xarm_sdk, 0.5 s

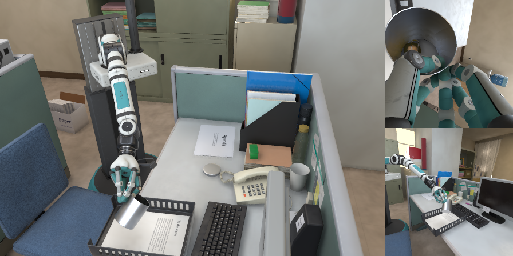R 933 -314 227, 72 -47 -52, -19 -84 50, 12, tips 0 -24 146, 5 0 145, -6 4 147, 1 -12 142, -13 -4 142. Camera 1739 -509 999, -73 43 -54, 53 85 -3
arm.set_servo_cartesian([933.4, -313.6, 227.3, 136.0, -44.0, 21.1])
arm.set_gripper_position(67)
arm.move_thumb(0.0, -23.9, 146.3)
arm.move_index(5.5, 0.2, 145.5)
arm.move_middle(-5.9, 3.6, 147.0)
arm.move_ring(0.5, -11.8, 141.9)
arm.move_little(-13.0, -3.6, 142.0)

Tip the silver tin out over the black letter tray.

arm.set_servo_cartesian([947.9, -326.2, 219.2, 116.1, -29.1, 41.3])
arm.set_gripper_position(65)
arm.move_thumb(1.0, -5.9, 136.4)
arm.move_index(-14.3, 4.6, 130.8)
arm.move_middle(-13.9, -19.0, 132.3)
arm.move_ring(3.4, -11.8, 141.1)
arm.move_little(-2.0, -1.0, 135.2)
